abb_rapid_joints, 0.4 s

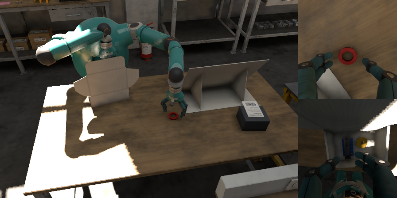R joints 130 46 -62 119 -72 99 16, 365 -11 151, 12 0 -99, -2 -100 -1, 36, tips 0 -27 146, 12 26 147, -12 27 147. L joints 118 50 -82 51 -82 91 -104, 675 239 37, 1 2 -100, -64 -77 -2, 72, tips 0 46 145, 12 -44 146, -12 -44 146. Torso joints 371. Base. Camera 1463 -188 902, -71 26 -66, 35 94 0
T_ROB_R: MoveAbsJ [130.1,46.2,-62.3,119.0,-72.3,99.5,15.8], vmax, fine, tool0;
T_ROB_R: g_MoveTo 36.1;
T_ROB_R: Set_thumb [0.0,-26.9,145.7];
T_ROB_R: Set_index [11.5,25.9,146.7];
T_ROB_R: Set_middle [-11.5,26.6,146.6];
T_ROB_L: MoveAbsJ [118.0,50.5,-82.0,50.9,-82.1,90.9,-103.8], vmax, fine, tool0;
T_ROB_L: g_MoveTo 72.3;
T_ROB_L: Set_thumb [0.0,45.5,145.2];
T_ROB_L: Set_index [11.5,-43.7,146.5];
T_ROB_L: Set_middle [-11.5,-43.9,146.5];
Set_torso [370.7];
Set_base [0.0,0.0,0.0];

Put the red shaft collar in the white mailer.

T_ROB_R: MoveAbsJ [130.1,46.2,-62.3,118.9,-72.4,99.5,15.7], vmax, fine, tool0;
T_ROB_R: g_MoveTo 36.3;
T_ROB_R: Set_thumb [0.0,-26.8,145.6];
T_ROB_R: Set_index [11.5,25.3,146.7];
T_ROB_R: Set_middle [-11.5,26.3,146.5];
T_ROB_L: MoveAbsJ [115.7,50.0,-82.2,51.2,-82.7,88.5,-103.6], vmax, fine, tool0;
T_ROB_L: g_MoveTo 72.6;
T_ROB_L: Set_thumb [0.0,45.8,145.1];
T_ROB_L: Set_index [11.5,-44.1,146.5];
T_ROB_L: Set_middle [-11.5,-43.8,146.5];
Set_base [0.0,0.1,0.0];
